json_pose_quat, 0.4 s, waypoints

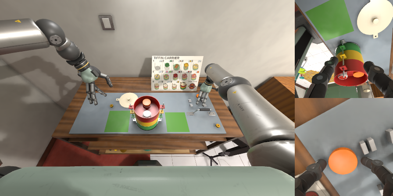R 675 -456 29, 0 0 -100, -93 36 0, 60, tips 0 -40 145, 23 103 129, 0 38 146, -23 102 129. L 509 236 283, -10 -36 -93, 90 -42 6, 45, tips 0 44 145, 23 -92 137, 0 -18 157, -23 -92 137. Base. Head 0 52. Camera 131 0 700, 61 0 -79, 0 -100 0
{"right": {"position": [0.675, -0.456, 0.029], "rotation": [0.000, 0.568, -0.823, -0.001], "gripper": 0.060, "thumb": [0.000, -0.040, 0.145], "index": [0.023, 0.103, 0.129], "middle": [0.000, 0.038, 0.146], "ring": [-0.023, 0.102, 0.129]}, "left": {"position": [0.509, 0.236, 0.283], "rotation": [0.127, 0.832, 0.521, -0.142], "gripper": 0.045, "thumb": [0.000, 0.044, 0.145], "index": [0.023, -0.092, 0.137], "middle": [0.000, -0.018, 0.157], "ring": [-0.023, -0.092, 0.137]}, "base": [0.000, 0.000, 0.000], "head": [-0.001, 0.907]}

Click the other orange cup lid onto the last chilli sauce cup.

{"right": {"position": [0.675, -0.456, 0.027], "rotation": [0.001, 0.568, -0.823, 0.000], "gripper": 0.041, "thumb": [0.000, -0.035, 0.145], "middle": [0.000, 0.033, 0.147]}, "left": {"position": [0.510, 0.236, 0.283], "thumb": [0.000, 0.045, 0.145]}, "head": [0.001, 0.907]}
